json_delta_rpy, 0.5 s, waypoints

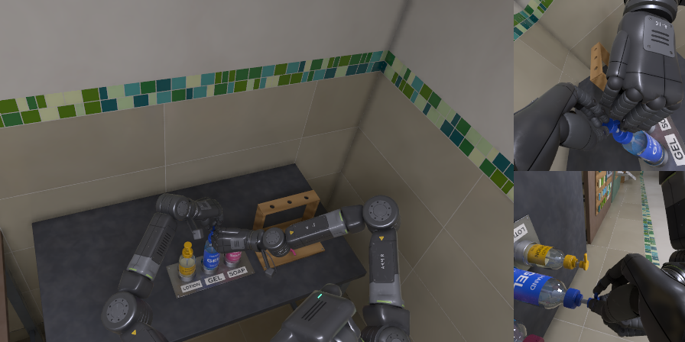R 533 -3 227, 82 7 -57, -4 100 5, 0, tips 15 36 125, 16 58 126, 7 44 64, -10 43 57, -22 41 52. L 569 3 242, 7 -16 -98, -20 96 -17, 2, tips 15 -39 124, 24 -56 126, 6 -56 126, -10 -40 66, -21 -39 59. Base. Camera -199 357 1382, 60 -37 -71, -40 -91 13

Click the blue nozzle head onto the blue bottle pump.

{"right": {"position": {"x": -0.3, "y": 0.1, "z": 0.6}, "grip": 0.09, "thumb": {"thumb_x": 0.1, "thumb_y": -5.8, "thumb_z": -0.1}, "index": {"index_x": -0.9, "index_y": 5.5, "index_z": -0.1}, "middle": {"middle_x": 0.0, "middle_y": -1.0, "middle_z": 7.3}, "ring": {"ring_x": 0.0, "ring_y": -2.2, "ring_z": 6.1}, "little": {"little_x": 1.0, "little_y": -3.0, "little_z": 4.1}}, "left": {"position": {"x": -0.6, "y": 2.6, "z": -25.1}, "rotation": {"roll": 0.6, "pitch": 0.4, "yaw": 0.0}, "grip": 0.04, "thumb": {"thumb_x": 0.8, "thumb_y": 3.0, "thumb_z": 0.9}, "index": {"index_x": -0.3, "index_y": 0.6, "index_z": 0.0}, "middle": {"middle_x": 0.0, "middle_y": 1.1, "middle_z": -1.1}, "ring": {"ring_x": 0.0, "ring_y": 0.0, "ring_z": 0.6}, "little": {"little_x": 0.2, "little_y": -0.1, "little_z": -0.7}}, "base": {"forward": -0.1, "left": 0.1, "turn_left": 0.0}}
